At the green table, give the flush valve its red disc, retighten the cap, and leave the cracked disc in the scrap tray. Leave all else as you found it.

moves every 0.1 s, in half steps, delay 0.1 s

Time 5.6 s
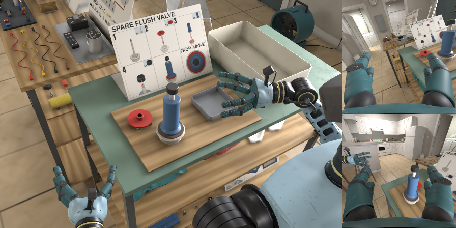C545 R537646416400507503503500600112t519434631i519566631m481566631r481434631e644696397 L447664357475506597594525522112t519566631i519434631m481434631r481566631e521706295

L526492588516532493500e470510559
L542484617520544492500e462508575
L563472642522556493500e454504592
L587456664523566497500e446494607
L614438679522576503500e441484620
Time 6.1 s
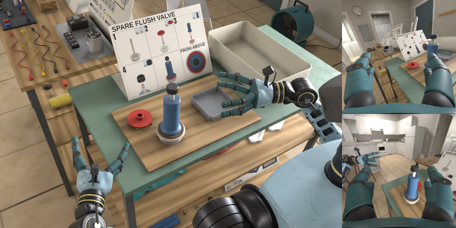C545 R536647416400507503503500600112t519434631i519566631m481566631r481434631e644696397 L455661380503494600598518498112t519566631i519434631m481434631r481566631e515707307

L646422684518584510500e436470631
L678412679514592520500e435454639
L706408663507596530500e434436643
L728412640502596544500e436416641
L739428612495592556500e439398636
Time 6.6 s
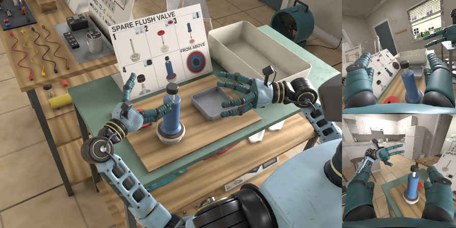C545 R536647416400507503503500600112t519434631i519566631m481566631r481434631e644696397 L489645417562488577576531443112t519566631i519434631m481434631r481566631e502701334

R503498497 L735454582490586570500e444382625
L716486559483576580500e451368614
L680516540479564590500e456356599
L631542529474550594500e464350582
L577558522471536598500e469346563
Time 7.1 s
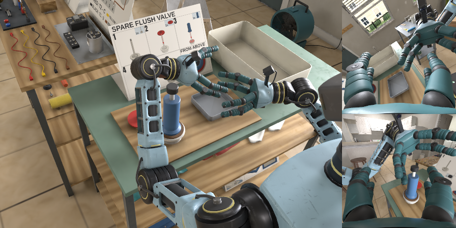C545 R537647416400507503503500600112t519434631i519566631m481566631r481434631e644696397 L537641433587542526505545411112t519566631i519434631m481434631r481566631e490671363

L520564519471520598500e475348545
L467558519472506594500e481354530
L424544517475494591500e487360520
Re498500501 L394524514476484583500e490370506
L376502510481478574500e494378499
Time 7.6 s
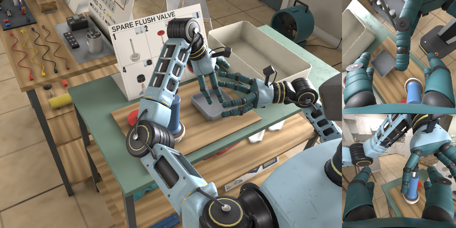C545 R537647416400507503503500600112t519434631i519566631m481566631r481434631e644696397 L533653436548587507477520405112t519566631i519434631m481434631r481566631e486647369

L370484502485474564500e496396491
L375470497487474555500e501410488
L389464492491474545500e501426486
L410464491494478534500e503442488
L435472489496484524500e502460492
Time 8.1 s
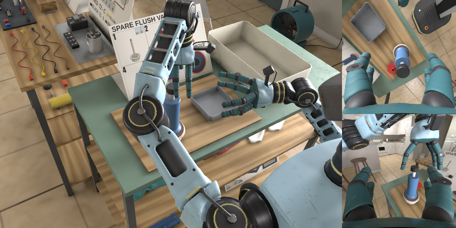C545 R537646416400507503503500600112t519434631i519566631m481566631r481434631e644696397 L507650437509600501490502401112t519566631i519434631m481434631r481566631e485626367

L459482492498490516500e503476495
L481490493
hold
hold
hold
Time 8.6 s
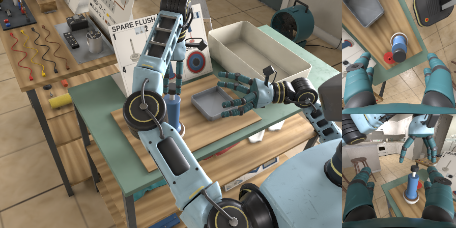C545 R537647416400507503503500600112t519434631i519566631m481566631r481434631e644696397 L500647436500600500496500400112t519566631i519434631m481434631r481566631e485620366

hold
hold
hold
L501498496
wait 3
R495512503501500496500t500501501i500498501m500498501r500502501 L501500496t500499501i500502501m500502501r500498501
R489526510499502494500t500507502i500490503m500490503r500510503 Lt500494502i500510503m500510503r500490503
R484542517500504490500t500504501i500494502m500494502r500506502 Lt500495500i500505500m500505500r500495500
R482550523499504487500t500512503i500481504m500481504r500519504
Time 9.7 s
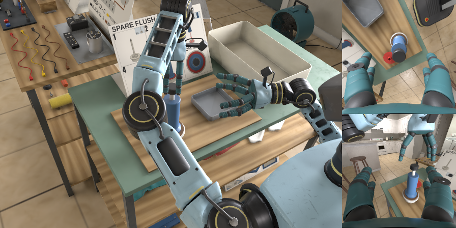C545 R536649417400509503503500600108t519438632i519562633m481562633r481438633e644696397 L500647435500600500496500400109t519563632i519438633m481438633r481562633e485620366

R480558524499504485500t500501498i500500498m500500498r500500498 Lt500498498i500501498m500501498r500499498
R478564526499504485500t500500498 Lt500497499i500502499m500502499r500498499
R475568527497506485500t500498497i500506496m500506496r500494496 Lt500496500i500504500m500504500r500496500
R475572529498506483500t500502499i500501498m500501498r500499498 Lt500494500i500505500m500505500r500495500
R474578533498506481500t500505500i500497499m500497499r500503499 Lt500495500r500495500
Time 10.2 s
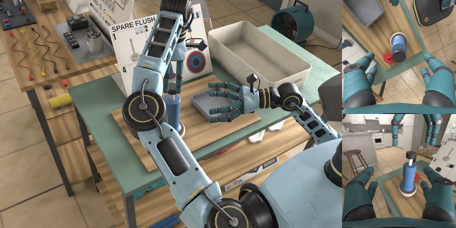C545 R531662423402519506506501600101t519441631i519558632m481558632r481442632e643696397 L500647435500600500496500400099t519558631i519442631m481442631r481558631e485620366

R472582532499508479500t500505500i500495500m500495500r500504500e480504499 Lt500495500i500504500m500504500r500496500
R471586534499508479500t500505500i500495500m500495500r500505500e476504496 Lt500495500i500504500m500504500r500496500
R469586534498508481500t500504501i500494501m500494501r500506501e474504498 Lt500495500i500504500m500504500r500496500
R475574529500506484500t500513501i500480501m500480501r500520501e477502501 Lt500495500i500504500m500504500r500496500
R480556522501506486500t500504501i500495501m500495501r500505501 Li500504500m500504500r500496500
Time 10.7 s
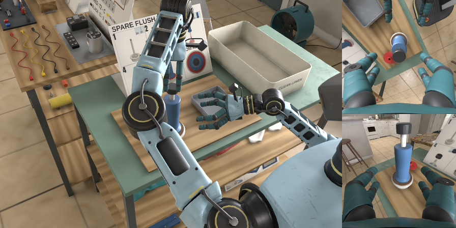C545 R525680430406532510511501599087t519448631i519552631m481552631r481448632e639696397 L500647435500600500496500400085t519549631i519448631m481448631r481552631e485620366

R489532512t500511500i500485500m500485500r500515500 Lt500498500
Rt500495499i500508499m500508499r500493499 Lt500492501i500511501m500511501r500489501
R500506500 Lt500499500i500502500m500502500r500498500
Lt500495500i500506500m500506500r500494500
Ri500505499m500505499 Lt500501499i500500499m500500499r500500499
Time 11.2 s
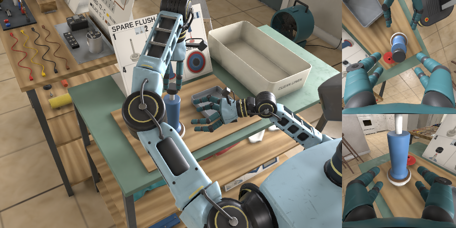C545 R523686432408537512513500599080t519452631i519548632m481548632r481453632e637697397 L500647435500600500496500400073t519544631i519455632m481455632r481544632e485620365

Lt500495500i500507500m500507500r500493500
Rt500499500 Lt500499500i500502500m500502500r500498500
Lt500493500i500509500m500509500r500491500
Lt500498500i500502500m500502500r500498500
Lt500493499i500510499m500510499r500490499
Lt500501500i500499500m500499500r500501500
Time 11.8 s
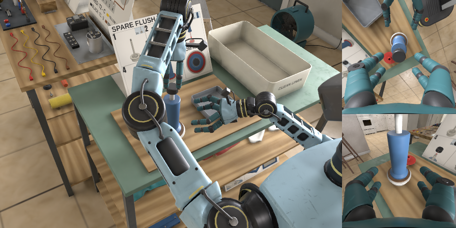C545 R523686432408537513513500599085t519450631i519551631m481551631r481450631e637697397 L500647435500600500496500400060t519538631i519462631m481462631r481538631e485620365

hold
Li500496500m500496500
hold
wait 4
R503496497
hold
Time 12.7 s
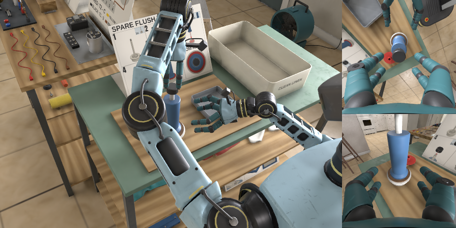C545 R523686433408537513513500599085t519450631i519551631m481551631r481450631e637697397 L500647435500600500496500400062t519539631i519461631m481461631r481538631e485620365

hold
hold
R480504499i500499500m500499500 L500508498
R460506503t500505501i500492501m500492501r500507501 L501518496t500495499i500508499m500508499r500492499
R437510506t500503500i500497500m500497500r500503500 L501528496t500495500i500505500m500505500r500496500e492502498
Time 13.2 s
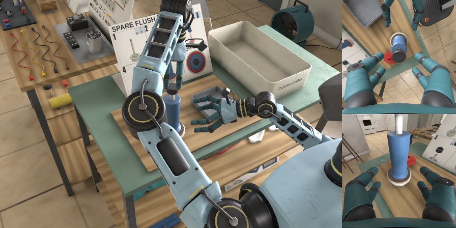C545 R521686433408537513513500599085t519450631i519550631m481550631r481450631e637697397 L500648435500600500496500400062t519539631i519461631m481461631r481538631e485620366

R428510508t500507500i500489500m500489500r500511500 L500530498t500495500i500505500m500505500r500495500e491502494
R426510507t500502499i500498499m500498499r500502499 L500530498t500495500i500504500m500504500r500496500
R433506507t500506500i500490500m500490500r500509500 L501532496t500495500i500509499m500509499r500491499
R441506505t500516499i500477497m500477497r500522497 L501532496i500504500m500504500r500495500
R450504505t500503500i500495500m500495500r500504500 L503530497t500496500i500507499m500507499r500493499
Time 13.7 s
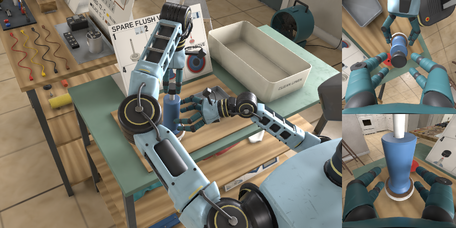C545 R506688435408537512513500599061t519460631i519537631m481537631r481463631e623695399 L500655435500600500496500400043t519530631i519472631m481472631r481528631e482622364

R467502502t500510499i500489499m500489499r500512499 L502522499t500486497i500519495m500519495r500481495
Rt500495500i500510501m500510501r500490501 L502514499t500496499i500505499m500505499r500494499
R494498499i500510500m500509500r500492500 Lt500488497i500517495m500517495r500482495
Ri500511500m500511500r500490500 Lt500504502i500492503m500493503r500507502
Rt500498500i500504500m500505500r500495500 Lm500492503r500509503
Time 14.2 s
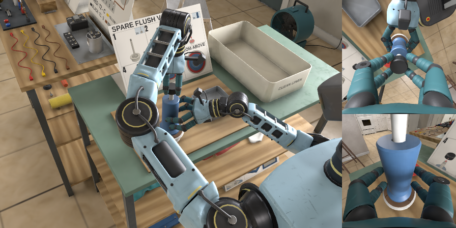C545 R501689435408537512513500599062t519461631i519539631m481537631r481463631e619694399 L500658435500600500496500400020t519520629i519484628m481482628r481517629e481624364

Rt500501500i500499500m500499500r500501500 Lt500504502i500495503m500495503r500504502
Rt500506499i500490499m500489499r500510499 Li500498501m500498501r500502501
Rt500503500i500496500m500497500r500503500 Lm500501500r500498500
Rt500507499i500490499m500491499r500509499 Lt500499500m500501500
Rt500501500i500499500m500499500r500501500 Lt500496500i500502500m500504500r500496500
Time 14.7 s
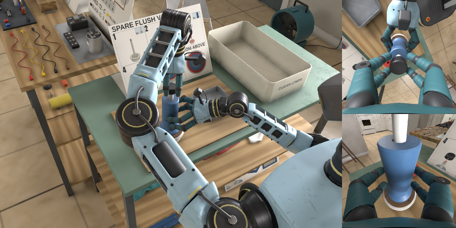C545 R501689435408537513513500599056t519464631i519536631m481535631r481465631e619694399 L500658435500600500496500400030t519523631i519478631m481476632r481523631e481624364

Rt500504500i500494500m500494500r500506500 Lt500495499i500508498m500509498r500492498
Rt500500501i500500501m500501501r500498501 Lt500497500i500502500m500503500r500497500
Rt500500501 Lt500496499i500508498m500510497r500491497
Rt500502500i500497500m500497500r500503500 Lt500498501i500501501m500501500r500501500
Rt500508499i500488498m500488498r500513498 Lt500497499i500506498m500509497r500492497
Rt500514497i500479495m500479495r500522495 Lt500492497i500513495m500516494r500484494
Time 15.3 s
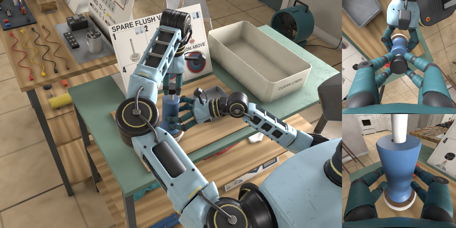C545 R501689435408537513513500599053t519466631i519535631m481534631r481466632e619694399 L500658435500600500496500400018t519518630i519484630m481480631r481519631e481624364

Rt500516497i500476494m500476494r500524494 Lt500488494i500520491m500523490r500477490
Rt500517496i500474493m500474493r500526492 Lt500487494i500521490m500524489r500475489
Rt500520495i500469490m500469490r500531490 Lt500487495i500522489m500525488r500473487
Rt500523493i500464487m500464487r500535487 Lt500488495
Rt500527491i500459483m500460483r500540483 Lt500489495
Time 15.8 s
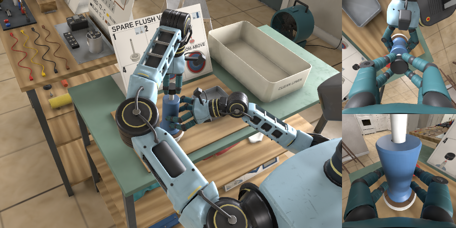C545 R501689435408537513513500599048t519468631i519532631m481532631r481469631e619694399 L500658435500600500496500400009t519513628i519488629m481484630r481517630e481624364

Ri500458482m500459482r500540482 Li500520489m500524488
R500506498 Lt499491496i500519490m500523489r500475488
R500512498m500459482
R500518498
R502524500
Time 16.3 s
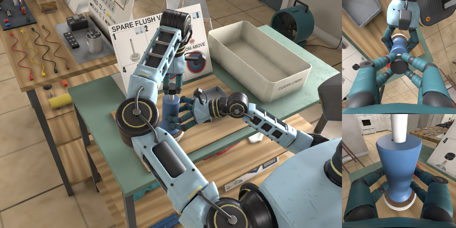C545 R501689435408536513513499599047t519469630i519532631m481531631r481470631e619694399 L500658435500600500496500400009t519513628i519488629m481484630r481517630e481624364

R502524500
Lt500489496i500522489m500526487r500472486
R500524500 Lt500487494i500525486m500529484r500469483
Lt499485493i500527484m500531482r500466481
Lt499486493r500467481
Lm500530483
L500496498498490500500t499487494i500525485r500469482
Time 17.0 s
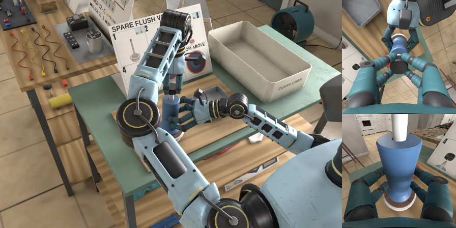C545 R501689435407536513513499599047t519469630i519532631m481531631r481470631e619694399 L500659435499600500496500400007t519512628i519489629m481484630r481516630e481624364

L500496498499472498500m500529484r500470483
L500496498500444498500t499488495i500524486
L502496500500414500500
L502496500500390500500
L502496500500372500500i500522487
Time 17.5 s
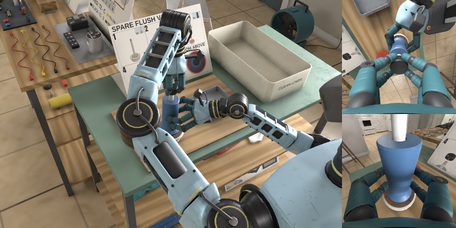C545 R501689435407536512513499599047t519469630i519533631m481531631r481470631e619694399 L500658435500600500528500404007t519512629i519489629m481484630r481516630e481624364

L502496500500362498500t500491497i500517491m500524489r500475488
L502496499500356498500t500494498i500514493m500520491r500479490
L502496499500354500500t500497499i500511495m500517493r500482492
L502498499500354500500t499498499i500509496m500515494r500484493
L502498499500356500500t499500500i501508497m501513495r501486495
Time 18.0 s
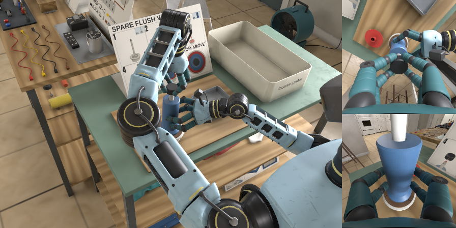C545 R502689435407536513513499599047t519469630i519532631m481531631r481470631e619694399 L500658435500600500598500481009t519513629i519487629m481483630r481517630e481624364

L502498499500356500500i501507497m501512495r501487495
L502498499500356500500r501488495
L502498500500354498500m501511496
L502498500500354498500m501512495
L502498499500354498500
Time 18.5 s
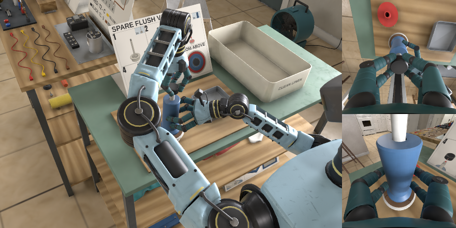C545 R502689435407535513513499599047t519469630i519533631m481531631r481470631e619694399 L500658435500600501567500574011t519514629i519487629m481483630r481517630e481623364

L502498499498356500500e504488499
L502498500498356500500r501486494
L502498500498356500500
L504498501500356500500
L504498501500356498500t500498499i501508497m501513495r501485494
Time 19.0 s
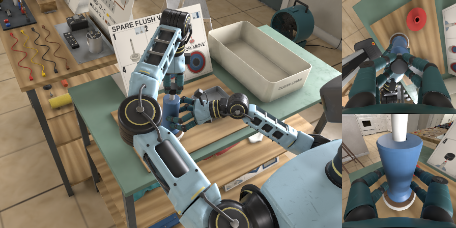C545 R502689435407536513513499599047t519469630i519533631m481531631r481470631e619694399 L500658435499600500481500598011t519514629i519487629m481483630r481517630e481621363

L504498501500354498500
L502498500500354498500
L502498500500354500500
L502498500498356500500t499497499i501509496m501514494r501484493
L503498503500356498500t499496499i501509496m501514494r501483493
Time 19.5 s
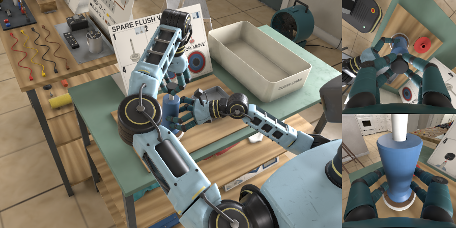C545 R501689435407536513513499599047t519469630i519533631m481531631r481470631e619694399 L500658435499600500406499534011t519514629i519488629m481484630r481518630e481620363

L503498503500356498500i501509496m501514494r501482493
L502498500500356498500i501509496m501514494
L502498500500372498500t500498499i500505498m500507497r500491496
L502498500500402498500t500501500i500499500m500501500r500501500
L502498500500442500500t500502500i500498500m500498500r500502500
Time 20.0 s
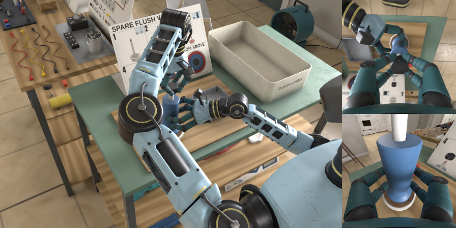C545 R501689435408536513513499599047t519469630i519533631m481531631r481470631e619694399 L500658435500600500420500441011t519515629i519488629m481484630r481518630e482619363

L502498500500478500500t500504500i500496500m500496500r500504500
L502498500498516500500t500511501i500487501m500489500r500510500
L502500500498554500500t500513501i500485501m500488500r500511500
L500500500500586500500t500510501i500488501r500510500
L500502502500610500500t500504501m500496501r500503500
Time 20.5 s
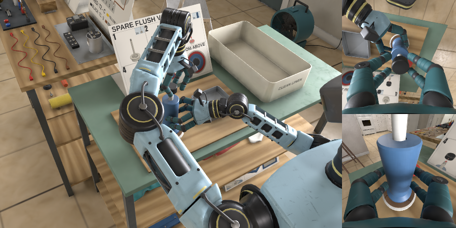C545 R501689435408536513513499599047t519469630i519533631m481531631r481470631e619694400 L500657435500600500419500441035t519527630i519476630m481473630r481529631e482619363

L500500502500626500500i500497501
L500502502500632500500r500498501
L500502500500634500500r500498500
L500502500500636500500
L500500500500636500500
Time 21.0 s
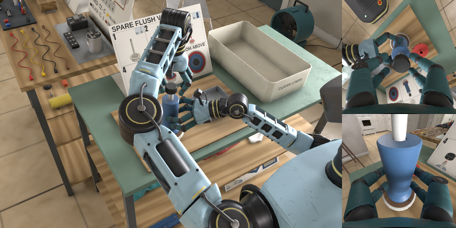C545 R501689435408536513513499599047t519469630i519533631m481531631r481470631e619694400 L500657435500600500407500536042t519529631i519471631m481471631r481529631e482621363

L500500502500636500500
L500500502500636500500
L500500500500636500500
L500502500500634500500
L500502500502634500500e498498500
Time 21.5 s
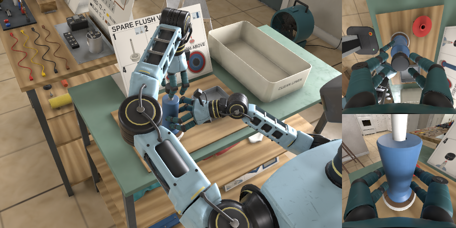C545 R501689435408536513513499599047t519469630i519533631m481531631r481470631e619694400 L500657435500600500469500595042t519529631i519471631m481471631r481529631e482622364

L500502502502634500500
L500500502502636500500
L500500500500636500500
L500500500500636500500
L500500500500636500500
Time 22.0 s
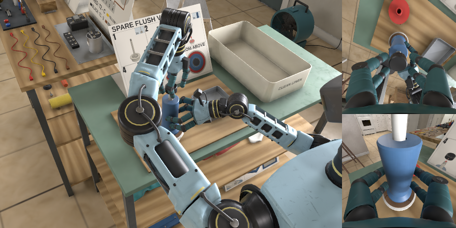C545 R501689435408536513513499599047t519469630i519533631m481531631r481470631e619694400 L500657435500600500561500580042t519529631i519471631m481471631r481529631e482622364

L500500502500636500500
L500500502500636500500
L500502502500636500500
L500502500500634500500
L500502500500634500500
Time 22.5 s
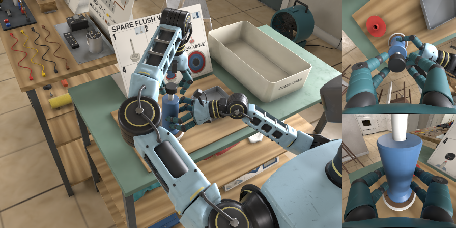C545 R501689435408536513513499599047t519469630i519533631m481531631r481470631e619694400 L500657435500600500600500494042t519529631i519471631m481471631r481529631e482623364

L500500500500634500500
L500500502500636500500
L500500502500632500500t500498500i500503500m500504499r500497500
L500502502500626500500t500493498i500510498m500510497r500491498
L500502500500606500500t500489500i500510500m500511500r500490500
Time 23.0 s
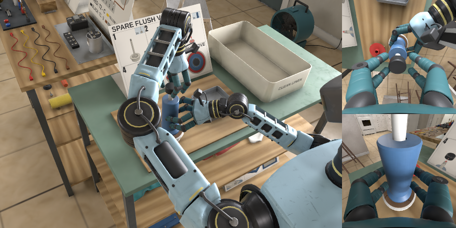C545 R501689435408536513513499599047t519469630i519533631m481531631r481470631e619694400 L500657435500600500553500415040t519528631i519472631m481473631r481528631e482624364

L500500500500580500500t500496499i500506499m500506499r500494499
L500500500500550500500t500489496i500517494m500518494r500483494
L502500500500526500500t500482492i500529486m500530485r500471486
Lt500479490i500532482m500534481r500468482
Lt500486493i500527484
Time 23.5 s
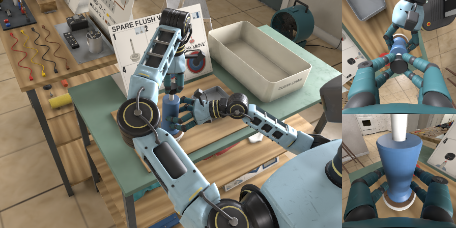C545 R501689435408536513513499599047t519469630i519533631m481531631r481470631e619694399 L500658435500600500509500400010t519513627i519487628m481484629r481516629e481624364

Lt499488494i500525485
Lt499489496i500523487m500529484r500471484
L502498500498496500500t499490495i500522487m500528484
L502498500498474500500t500490496i500522488r500472485
L502498500500446500500i500521488m500527485r500473485
L502498500500412498500t500491496i500520489r500473486
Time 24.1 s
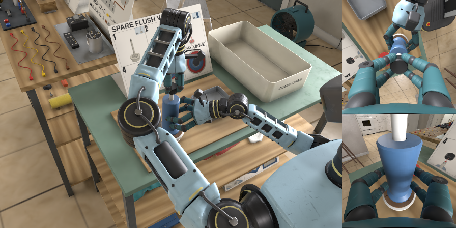C545 R501689435408536513513499599047t519469630i519533631m481531631r481470631e619694399 L500658435499600500520500402008t519512627i519488627m481484629r481516628e482624364

L502498500500386498500m500526486
L502498500500370498500r500474486
L502498499500364500500
L502498499500362500500m500525486
L502498499500360500500i500519490
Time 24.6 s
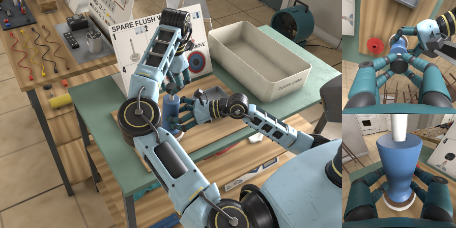C545 R502689435408536513513499599047t519469630i519532631m481531631r481470631e619694399 L500657435500600500582500443008t519512627i519488627m481484629r481516628e482624364

L502498500500360500500e501492496
L502498500500360500500t499492497
L502498500500360500500
L502498499500360500500
L502498499500360500500
